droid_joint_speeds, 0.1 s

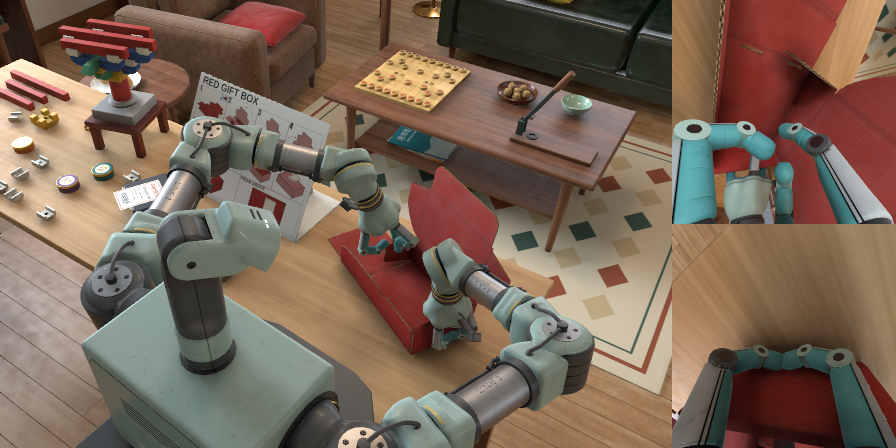R joints 83 22 -99 91 -134 95 99, 541 -91 751, 13 -6 -99, -56 82 -12, 4, tips 0 -7 131, 5 2 132, -15 8 133. L joints 97 31 -104 92 -110 64 73, 603 84 861, 29 -31 -90, 87 47 12, 10, tips 0 1 147, 17 -9 109, -16 -9 109. Torso joints 270. Base. Camera -249 -412 1806, 59 46 -67, 62 -79 0

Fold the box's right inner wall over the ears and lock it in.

[0.00, 0.00, 0.00, 0.00, 0.00, 0.00, 0.00, 1.00, 0.000, 0.000, 0.000, 0.000, 0.000, 0.000, 0.000, 0.000, 0.000, 0.12, -0.06, -0.10, 0.66, -0.58, 0.07, 0.50, 0.93, 0.000, 0.000, 0.000, 0.000, 0.000, 0.000, 0.000, 0.000, 0.000, 0.000, 0.000, 0.000, 0.00]
